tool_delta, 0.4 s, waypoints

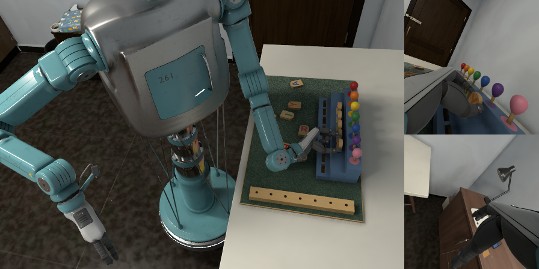R -364 849 356, 0 100 0, 53 0 -85, 96, tips 15 -12 123, 21 106 124, 4 106 125. L 348 987 719, 95 26 -15, -22 26 -94, 19, tips 16 -23 124, 15 -70 126, 6 -45 65. Camera 1086, -9 77 63, 99 12 0

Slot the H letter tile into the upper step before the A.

L495499501500500499485t501493499i501506499m500500500
